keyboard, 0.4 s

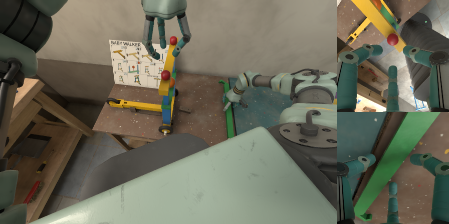R 402 715 479, 0 100 -1, -99 0 16, 67, tips 0 -42 147, 36 21 146, -36 21 146. L -9 213 330, 0 100 0, 95 0 -31, 42, tips 0 29 146, 25 -14 147, -25 -15 147. Base. Camera 742, 0 86 51, 100 0 0

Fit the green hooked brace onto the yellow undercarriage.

R> f7 L> x1
